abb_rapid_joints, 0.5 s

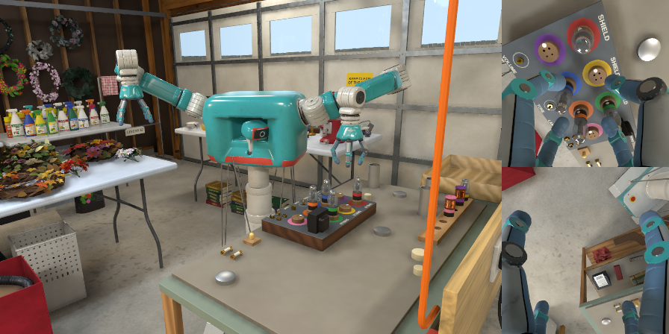R joints 117 76 -89 96 -61 99 134, 438 -310 364, 0 0 -100, 0 100 0, 126, tips 0 -73 123, 72 0 123, 0 72 123, -72 0 123. L joints 61 117 -57 130 -70 79 125, 294 447 218, 1 0 -100, -7 100 0, 56, tips 0 35 123, 35 0 123, 0 -35 123, -34 0 123. Torso joints 426. Base. Camera 1529 613 546, -89 -38 -27, -38 92 -4
T_ROB_R: MoveAbsJ [116.6,75.9,-89.1,96.2,-60.9,98.6,134.0], vmax, fine, tool0;
T_ROB_R: g_MoveTo 126.1;
T_ROB_R: Set_thumb [0.0,-72.6,123.2];
T_ROB_R: Set_index [72.4,0.0,123.3];
T_ROB_R: Set_middle [0.0,72.4,123.3];
T_ROB_R: Set_ring [-72.4,0.0,123.3];
T_ROB_L: MoveAbsJ [60.9,116.8,-56.7,129.7,-70.0,79.4,124.7], vmax, fine, tool0;
T_ROB_L: g_MoveTo 55.8;
T_ROB_L: Set_thumb [0.0,34.6,123.3];
T_ROB_L: Set_index [34.7,0.0,123.1];
T_ROB_L: Set_middle [0.0,-34.6,122.9];
T_ROB_L: Set_ring [-34.3,0.0,123.2];
Set_torso [425.7];
Set_base [0.0,0.0,0.0];

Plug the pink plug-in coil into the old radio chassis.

T_ROB_R: MoveAbsJ [116.4,75.9,-89.1,96.4,-61.0,98.3,134.1], vmax, fine, tool0;
T_ROB_R: Set_thumb [0.0,-72.5,123.2];
T_ROB_R: Set_index [72.3,0.0,123.3];
T_ROB_R: Set_ring [-72.3,0.0,123.3];
T_ROB_L: MoveAbsJ [54.1,127.7,-73.1,113.6,-67.5,67.1,93.1], vmax, fine, tool0;
T_ROB_L: g_MoveTo 56.0;
T_ROB_L: Set_thumb [0.0,34.7,123.3];
T_ROB_L: Set_index [35.7,0.0,123.0];
T_ROB_L: Set_middle [0.0,-35.2,123.1];
T_ROB_L: Set_ring [-35.0,0.0,123.0];
Set_torso [427.5];
